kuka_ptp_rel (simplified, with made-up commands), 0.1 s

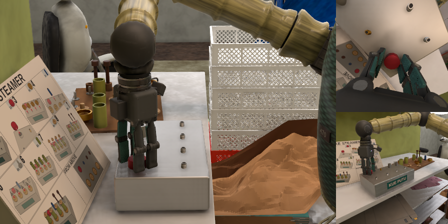R joints 116 20 76 105 -68 -80 -126, 640 93 102, 0 0 -100, -44 90 0, 44. Torso joints 466. Camera 732 1112 581, -14 -92 -35, -99 16 -2

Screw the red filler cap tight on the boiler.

PTP_REL {A1 -0.24, A2 -0.09, A3 0.34, A4 -0.19, A5 -0.11, A6 -0.36, A7 -4.59}
